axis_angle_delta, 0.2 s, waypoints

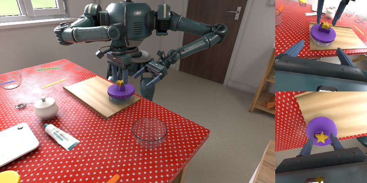R 480 6 863, 0 1 -100, -64 -77 -1, 58. L 418 104 830, 52 -74 -43, -82 -58 0, 110. Base. Camera 1167 128 1196, -87 -5 -50, -6 100 0

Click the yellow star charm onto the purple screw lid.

right position: -0.7 -0.7 3.5
left position: 0.0 0.0 0.0
